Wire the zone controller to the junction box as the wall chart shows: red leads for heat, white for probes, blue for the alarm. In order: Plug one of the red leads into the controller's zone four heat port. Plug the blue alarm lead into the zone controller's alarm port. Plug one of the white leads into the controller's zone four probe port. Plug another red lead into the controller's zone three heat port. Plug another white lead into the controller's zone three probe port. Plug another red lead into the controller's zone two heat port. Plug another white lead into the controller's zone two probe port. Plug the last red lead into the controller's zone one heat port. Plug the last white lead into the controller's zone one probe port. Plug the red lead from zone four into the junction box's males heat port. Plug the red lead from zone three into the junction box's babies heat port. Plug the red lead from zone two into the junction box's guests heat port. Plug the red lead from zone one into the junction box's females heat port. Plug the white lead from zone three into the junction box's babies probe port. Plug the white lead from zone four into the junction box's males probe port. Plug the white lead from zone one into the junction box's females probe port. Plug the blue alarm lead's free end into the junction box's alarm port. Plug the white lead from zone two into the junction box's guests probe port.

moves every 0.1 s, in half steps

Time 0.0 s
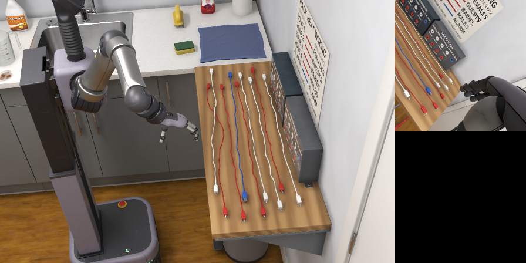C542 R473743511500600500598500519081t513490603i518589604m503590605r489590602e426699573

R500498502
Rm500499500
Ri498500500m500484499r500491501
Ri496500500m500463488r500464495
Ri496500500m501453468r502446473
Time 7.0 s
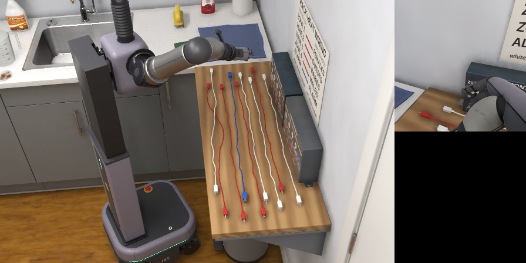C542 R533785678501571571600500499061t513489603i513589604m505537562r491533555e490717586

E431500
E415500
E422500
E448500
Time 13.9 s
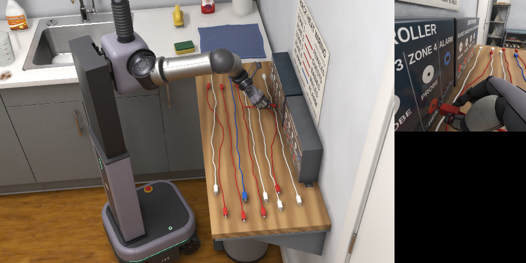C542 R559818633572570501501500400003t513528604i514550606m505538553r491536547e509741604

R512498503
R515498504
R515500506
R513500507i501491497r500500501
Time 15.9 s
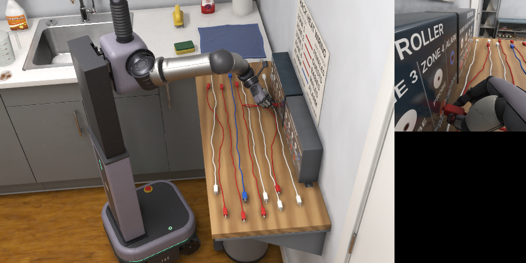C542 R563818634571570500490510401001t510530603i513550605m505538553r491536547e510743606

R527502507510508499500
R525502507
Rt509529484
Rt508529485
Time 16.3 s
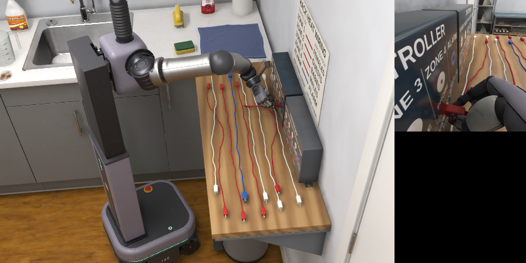C542 R564818634571570500487513402000t509532603i513551606m505538553r491536546e510743605

hold
hold
hold
hold
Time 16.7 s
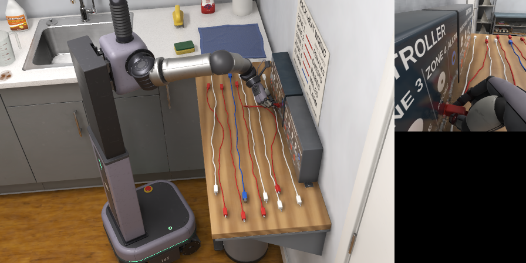C542 R564818634571570500487513402000t508532602i513551606m505538553r491536546e510743605

hold
R511502505494494499500t506520491i505475488
R504500504490488499500t502506498i501492498
R500500502484484500500t500499500i500501500
R496498500484482500500t500498500i500502500
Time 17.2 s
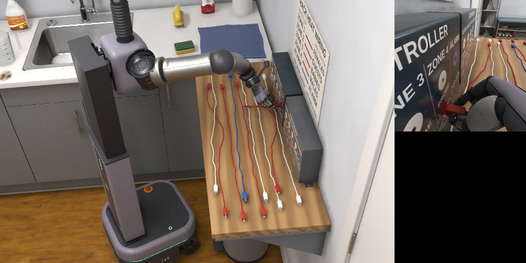C542 R564818634571570500491509401001t508532603i513553606m505538553r491536546e510742606

R494498499486484500500t500496500i500502499
R488492499488488499500t501495500i500503499
R473474507492488499500t503493501i500504499m500500503r500499504
R456456521496484498500i500503500m500498506r500498506
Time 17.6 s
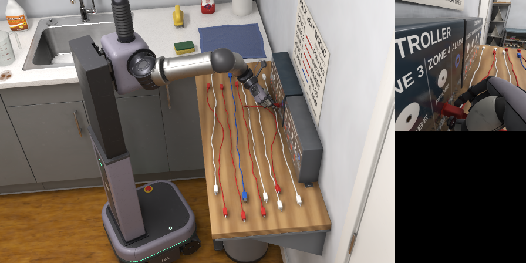C542 R563817634571570501501500400009t509526603i513556605m505538553r491536547e510741606

R442456543500468500500t503496501i500501500m500500505r500498506e488470479
R437468562500454500500t502498501m500500505r500499505
R437484570500442500500
R444494571500440500500r500500502
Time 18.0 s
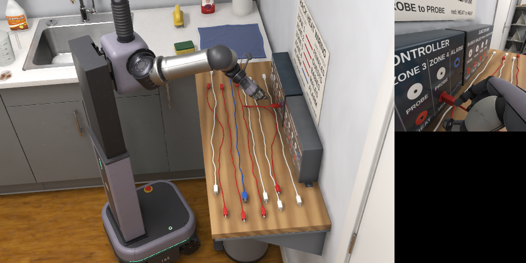C542 R553811644569570518525500403013t512522604i513558605m505537560r491534554e508735603

R447500568500438500500m500500502
R453502566500438500500r500500501
R455502564498438500500
R457502561500438500500m500500501
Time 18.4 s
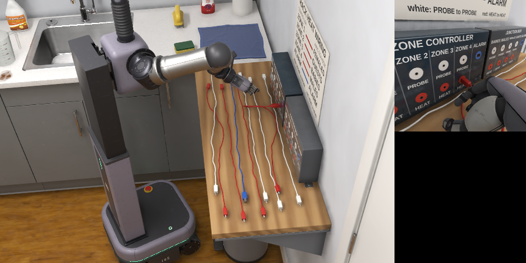C542 R544811656558570541558500419013t512522604i513558605m505537561r491534555e506733602

R457504561500438500500
R457504563500438502500
R457506565498438502500
R457506567500438500500e499502490
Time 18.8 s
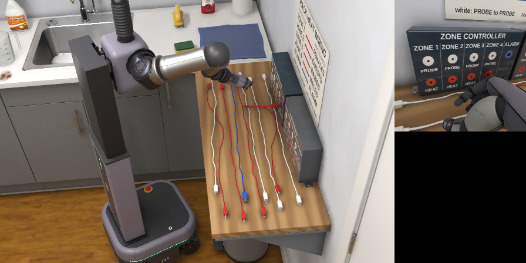C542 R538812666542570558581500442013t512522604i513558605m506537562r491534555e506731601

R458508569500438500500
R456510573500438500500
R453514582500438500500
R452520590500440500500
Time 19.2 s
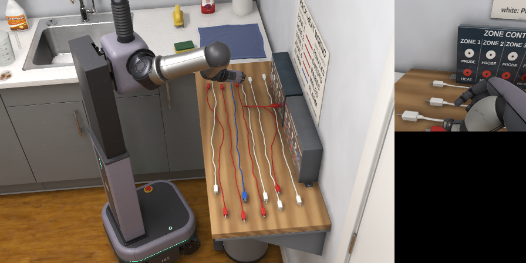C542 R528814680514571569598500480013t512522604i513558605m506537562r491534555e506732603

R460530587500456500500
R470536574500476500500
R481528548500490502500
R491514525
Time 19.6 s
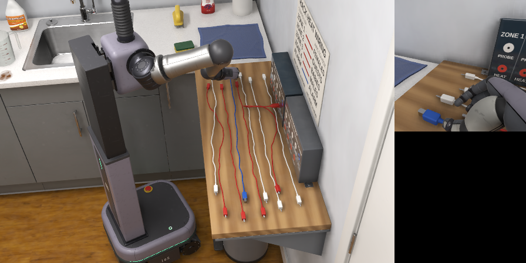C542 R522820693500571571600500500013t512522604i513558605m506537562r491534555e509736612

hold
hold
hold
R499512522
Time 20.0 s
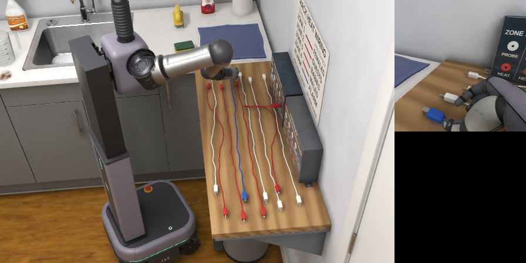C542 R522820694500571571600500500013t512522604i513558605m506537562r491534555e509737613

R499528540500498498500t501504500i500497500
R499540546t501505500i500496500
R498542536i500496500
R498528520t500504500i500496500
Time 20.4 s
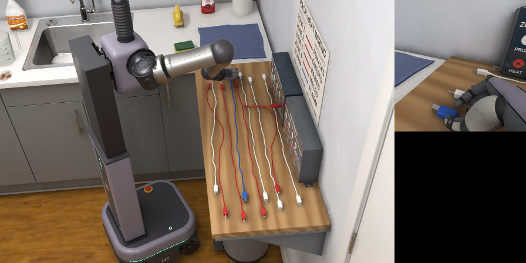C542 R522826701499571570600500501007t513526604i513554605m506537562r491534555e511742620

Rt500504500i500496500
Rt500504500i500499500
Rt500505498i501495498
Rt500509497i502490497m500500497r500500497
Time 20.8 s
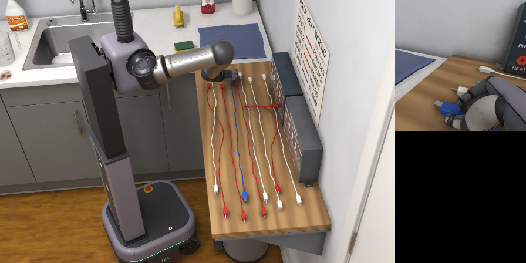C542 R522828701499571571600500501005t513528605i513553605m506537562r491534555e511743622

R498498500t500506498i501492498
R498478498
R499452494502502502500m500500497r500500498
R502418484511510511500r500500498
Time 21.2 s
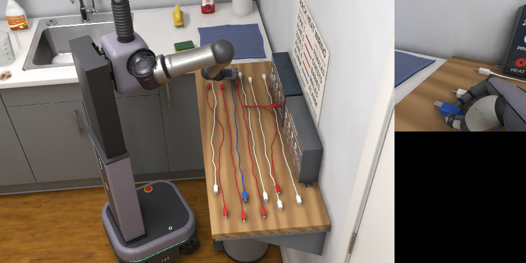C542 R522826701499571571600500501004t513528604i513552605m506537559r491534553e510741620

R503400471521520522500t500507498m500500497r500500498
R509404453528528531500
R511422436532532535500m500500498r500500498e476484382
R516446426534534536500e476510374
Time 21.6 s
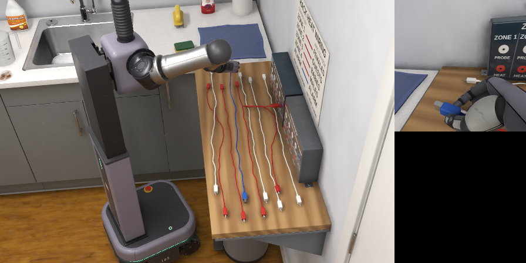C542 R524809694500560580598516487004t513528604i513552605m506537556r491534550e507733605

R517468420534534536500m500500498r500501498
R519484417532534537500
R517494420532534537500
R517500422534534534500
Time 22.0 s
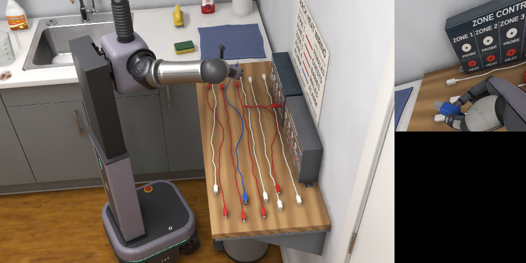C542 R527804681506545589589538475004t513528604i513552605m506537554r491535548e501738584

R517502424534534534500
R517502424534534534500
R516500426532534537500
R516500426532534537500
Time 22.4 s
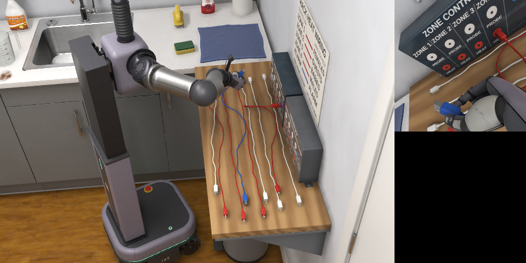C542 R531804666519526595570564468004t513528604i513552605m506537554r491535548e491748567

R516500428532534537500
R516502428534534536500i501492498m500501499r500501499
R516502428534534534500t501509497i502491497e399616447
R516502426534534534500t500508498i501493498
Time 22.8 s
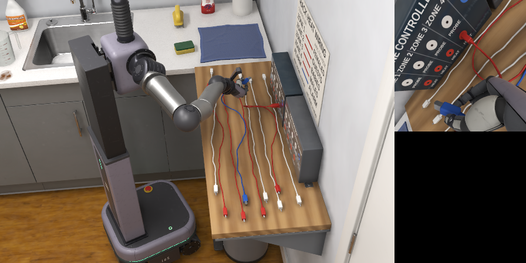C542 R535803653534513593547584471005t513528604i513552605m506538553r491536548e476766555

R517502422532534537500t500507498
R519500417534534536500
R520498415534534536500t501509497i502491497
R526498408534534534500t501511496i502489496
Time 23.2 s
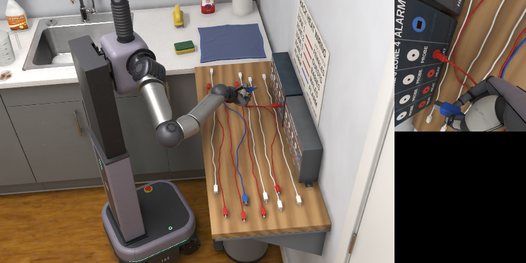C542 R539803638551504586522596483005t513528604i513552605m506538553r491536547e460778551

R533498406532534535500t501513496i502488496
R554500407525528529500t501514495i502486495e476518501
R575502417519520522500t501516494i502485494
R584504446512512513500
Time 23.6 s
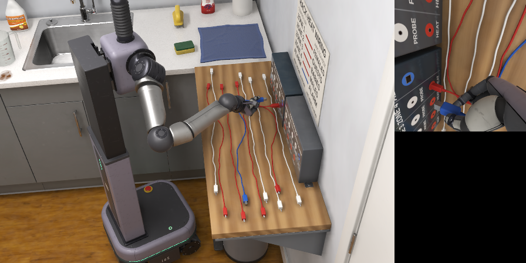C542 R547803622565501576502600497004t513528604i513552605m506538553r491536547e455781551

R579506473
R554504494t502515495
hold
Rt501513496i502487496
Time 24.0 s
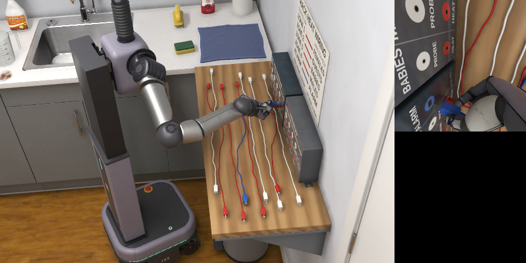C542 R558804618566500575500600500004t513528604i513551605m506538553r491536547e463777551

Rt501508498i501492498m500500499
Rt501506498i501494498
R500498502m499500500
R502498500500496500500m500500501
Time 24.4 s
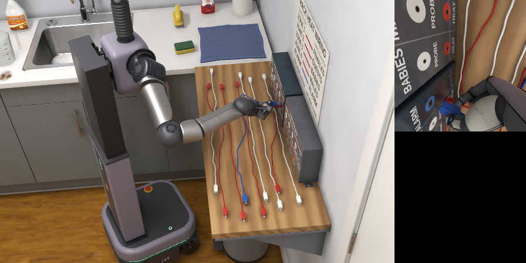C542 R558804618567500575500600500005t513528604i513552605m506538552r491536547e463777551

R502496500502492500500
R506496499
R508498501
R512498503
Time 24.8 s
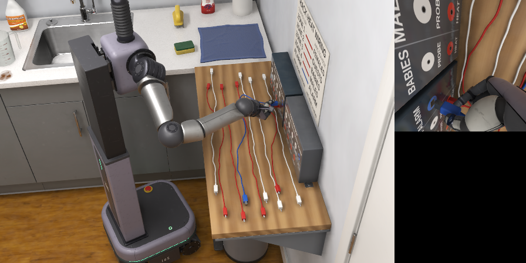C542 R559804618564500577500600501005t513528604i513552605m506538553r491536547e464777552

R513498505
R515498504
R516498502
Rt501507498i501493498
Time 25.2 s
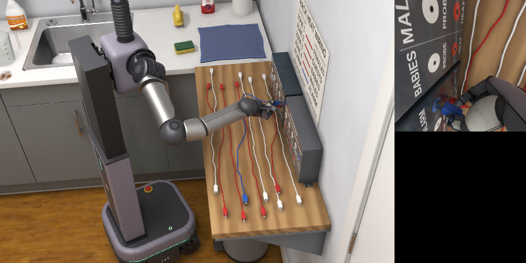C542 R561804618564500577500600501005t513528604i513552605m506538553r491536547e466775552

hold
Rt501509498i501491498
Rt502511497i502489497
Rt502512496i502487496
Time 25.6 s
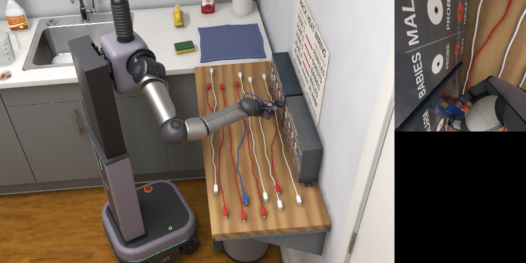C542 R562804618564500577500600501004t512529604i513552605m506538553r491536547e467775552

Rt503513496i503485495m500500499
Rt503515495i503484494
hold
R502498502i502484494
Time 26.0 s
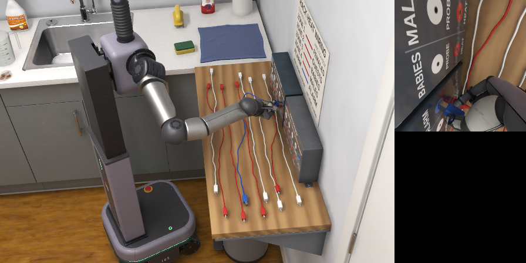C542 R562804618564500577500600501004t512529604i514552605m506538552r491536547e467775552

R498498502
R486498502
R478500501
R478500501t502511497i502489497
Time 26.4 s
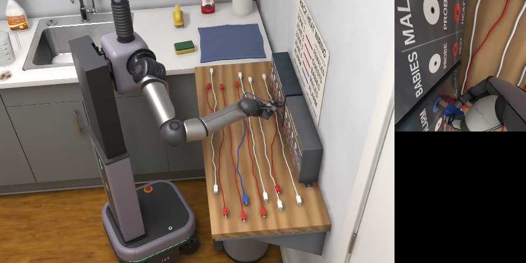C542 R561804618564500577500600501004t513529604i513552605m506538552r491536547e465776552

R484498502t502506498i501493498
Rm500500501
hold
Rt500507498
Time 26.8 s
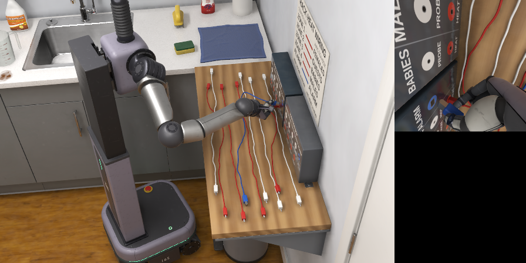C542 R559804618564500577500600501005t514528604i513552605m506538553r491536547e464777552

hold
hold
hold
hold
hold
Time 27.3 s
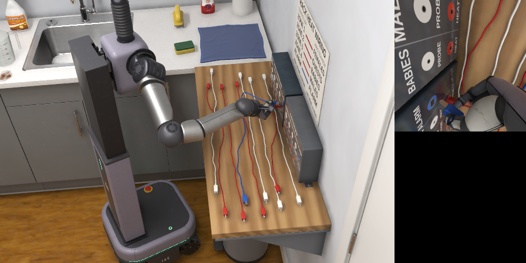C542 R559804618564500577500600501005t513528604i513552605m506538553r491536547e463777552

R502500500497488492500
R508502499496476484500
R512502497494466479500
R512502499494466479500
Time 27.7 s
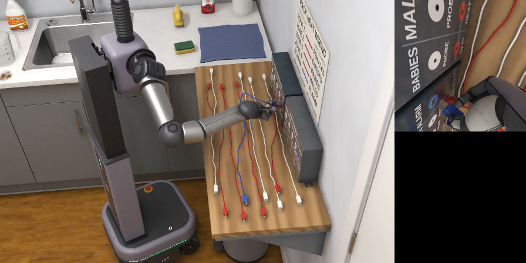C542 R560804618555497584507600499005t513528604i513552605m506538553r491536547e465778552

R508500499
R502500502497488492500
hold
R498498502
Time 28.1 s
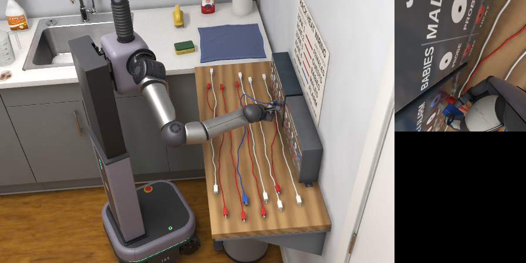C542 R560804618545496589513599498005t513528604i513552605m506538553r491536547e466779553

hold
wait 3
R500498502498498502500
R502498502494494505500
R506498501
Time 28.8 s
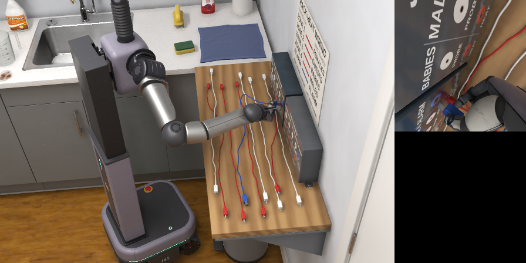C542 R560804617545496589513599498005t513528604i513552605m506538553r491536547e467778553

R508500501
R510500501
R510498503
R515496504
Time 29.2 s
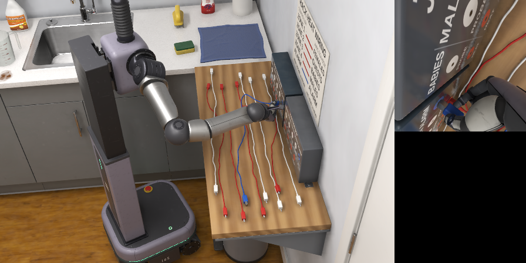C542 R562804617543499590512599496005t513528604i513552605m506538553r491536547e469776554

R515498504
R514496502t501508498i501492498
R508498501t502510497i502490497
Rt502511497i502488496
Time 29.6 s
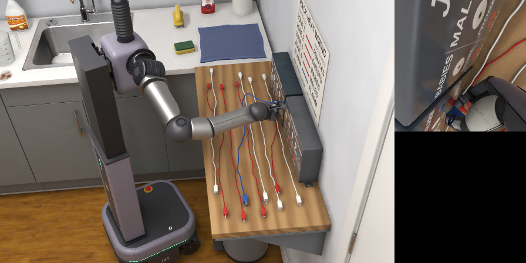C542 R564804618543499590511599496005t512528604i513552605m506538553r491536547e472774554

Rt503512496i503486495
Rt503514495i503485494
Rt503516495i503483494
hold
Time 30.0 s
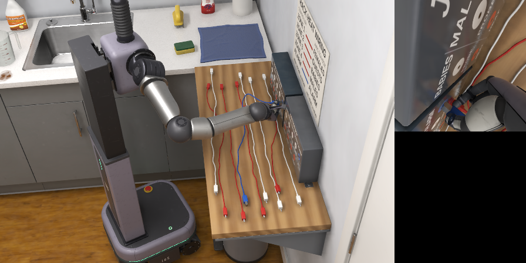C542 R564804618543499590511599496004t512529604i514552605m506538553r491536547e472774554

hold
Rm500500499
hold
R496498502
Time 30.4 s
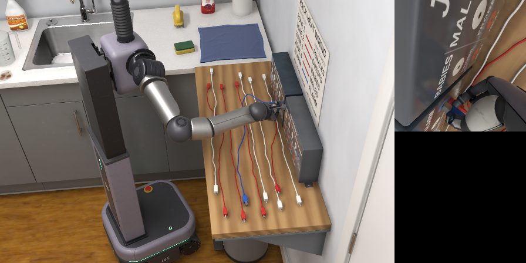C542 R564804618543499590511599496003t512529604i514552606m506538552r491536547e472774554

R486498502
R480498500
R478498501t503510497i500488496
R484498500t503506498i499492497
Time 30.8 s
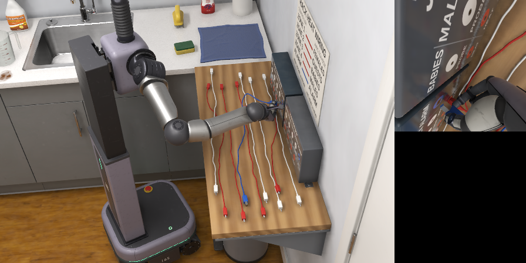C542 R561804617543499590512599496004t514529605i514552605m506538552r491536547e469776553

Rm500500501
Rt501507498i501493498
hold
hold
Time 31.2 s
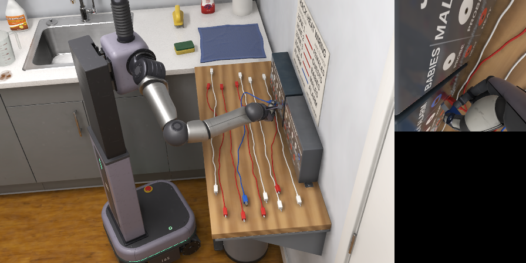C542 R561804617543499590512599496005t515528605i513552605m506538553r491536547e468777553

hold
hold
hold
hold
hold
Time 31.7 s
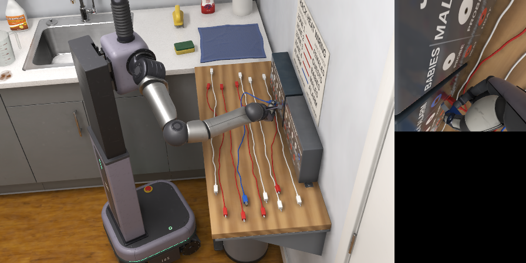C542 R561804617543499590512599496005t515528605i513552605m506538553r491536547e468777553

hold
Rt499507498
hold
hold
Rt500506498i501493498m500500501r500500501
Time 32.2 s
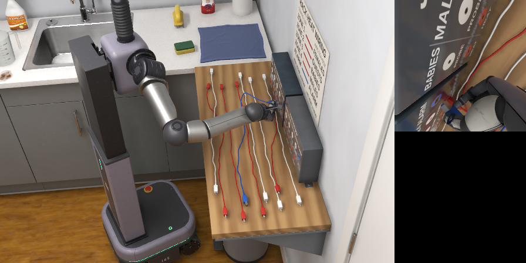C542 R561804617543499590512599496005t514528604i513552605m506538553r491536547e468777553

Rt500505498
Ri501494498
Rm499499501
hold
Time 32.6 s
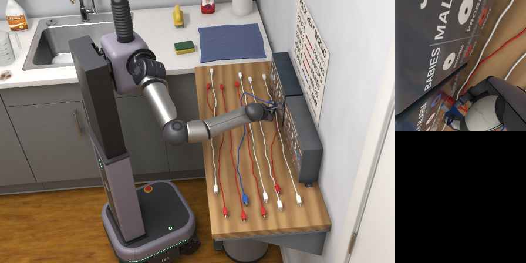C542 R561804617543499590512599496005t514527604i513552605m506538554r491536548e468777553

Rr500499501
hold
hold
R464498500t500507498i501493498
R433496498496498498500r500501499
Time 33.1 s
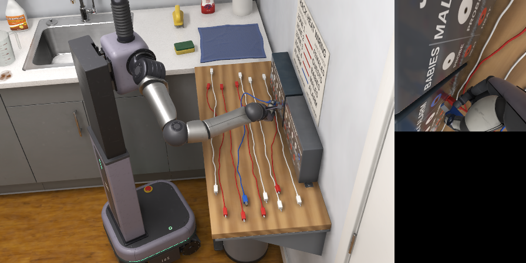C542 R560804617543499590511599496005t513527604i513552605m505537555r491535549e467778553

R422496501481498490500
R433496510464496482500t501508498i501492498m500501499
R450500522451494475500t501510497i501490497r500500499
R463502530445492474500t501507498i501493498
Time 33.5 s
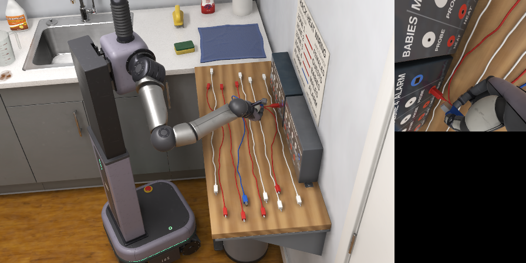C542 R547804618542511590520596479005t513528604i513552605m505538554r491536548e457780551

R474504533442492472500
R480504535442492472500
R484504536445492474500
R486506538445492474500
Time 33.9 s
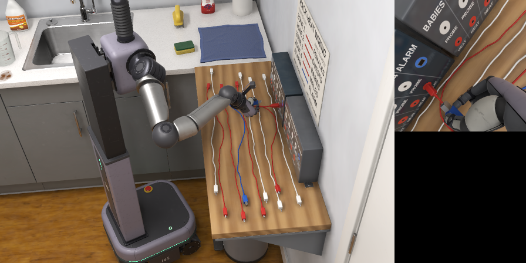C542 R543806624541535584536579450005t514528604i513552605m505538554r491536547e460775550

R490508537445492474500
R492512535444492472500
R491518531444492472500
R491524527444492472500
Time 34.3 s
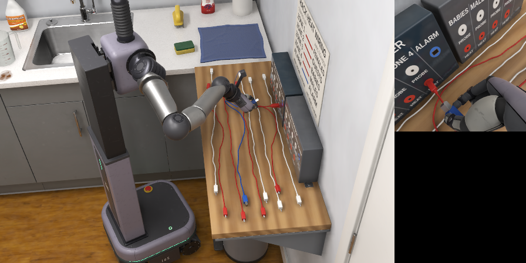C542 R542809629544554571550552430005t514528604i513552605m505538554r491536547e470767552

R491528525444492472500
R493534523444492472500
R494540521445494474500
R496548517449494476500
